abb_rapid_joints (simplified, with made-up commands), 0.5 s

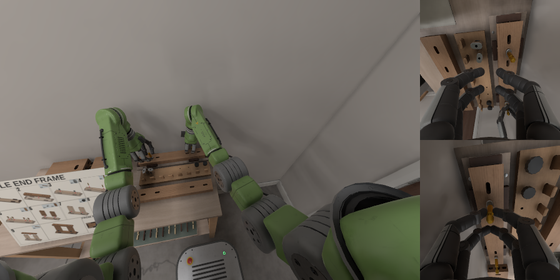R joints -17 30 37 37 147 124 -19, 619 18 941, 2 19 -98, -100 8 0, 6, tips 18 -10 146, 18 12 146, -18 6 145, -18 -5 145. L joints 9 12 60 44 118 165 -86, 565 226 997, -2 -21 -98, 99 -13 0, 19, tips 19 18 146, 18 -18 146, -18 -18 146, -18 18 146. Torso joints 740. Base. Camera 110 -13 1584, 65 -11 -75, -17 -98 0
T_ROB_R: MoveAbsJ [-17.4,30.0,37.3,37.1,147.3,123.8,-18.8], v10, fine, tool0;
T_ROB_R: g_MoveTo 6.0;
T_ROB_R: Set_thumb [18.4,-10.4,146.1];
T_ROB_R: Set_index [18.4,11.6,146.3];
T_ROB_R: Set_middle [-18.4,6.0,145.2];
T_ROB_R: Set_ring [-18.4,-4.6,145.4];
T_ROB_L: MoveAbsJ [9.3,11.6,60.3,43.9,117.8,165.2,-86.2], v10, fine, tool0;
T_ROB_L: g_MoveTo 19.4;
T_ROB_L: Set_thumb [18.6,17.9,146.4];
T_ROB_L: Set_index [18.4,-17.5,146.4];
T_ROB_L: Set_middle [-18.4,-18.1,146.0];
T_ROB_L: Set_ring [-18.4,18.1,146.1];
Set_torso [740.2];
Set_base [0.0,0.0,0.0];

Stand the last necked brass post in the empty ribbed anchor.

T_ROB_R: MoveAbsJ [-18.7,27.1,34.8,45.6,143.8,121.3,19.0], v80, fine, tool0;
T_ROB_R: g_MoveTo 0.0;
T_ROB_R: Set_thumb [18.3,17.8,130.1];
T_ROB_R: Set_index [18.4,-28.4,119.3];
T_ROB_R: Set_middle [-18.4,-30.1,119.2];
T_ROB_R: Set_ring [-18.4,31.4,118.3];
T_ROB_L: MoveAbsJ [9.3,11.8,60.2,43.9,117.8,165.2,-86.2], v10, fine, tool0;
T_ROB_L: Set_index [18.4,-17.8,146.4];
T_ROB_L: Set_middle [-18.4,-17.7,146.1];
T_ROB_L: Set_ring [-18.4,17.6,145.9];
Set_base [0.1,0.1,0.0];
